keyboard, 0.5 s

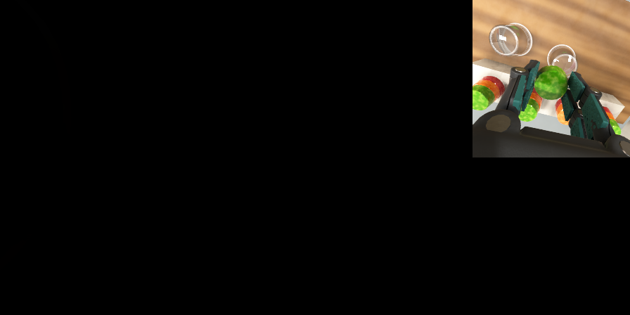R 12 531 429, 0 100 -1, -60 1 80, 46. Camera 1566, -3 87 49, 100 3 0

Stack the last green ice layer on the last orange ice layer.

> d27 f5 w95 x6
